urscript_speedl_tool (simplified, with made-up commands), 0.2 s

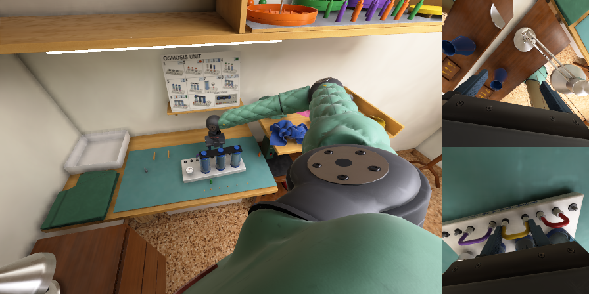R -28 755 673, 2 100 -9, 97 0 24, 54. L -642 326 -114, 0 100 0, 73 0 68, 110. Base. Head -43 46. Camera 840, 0 73 69, 100 0 0

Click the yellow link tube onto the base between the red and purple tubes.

right: speedl(in_tool([-0.001, 0.001, 0.029, 0.00, 0.00, 0.00]), a=5)
right: rq_move(145)
left: speedl(in_tool([0.002, 0.000, 0.001, 0.00, 0.00, 0.00]), a=5)
left: rq_move(0)
set_base([0.000, 0.000, 0.00])
set_head([0.00, 0.00])
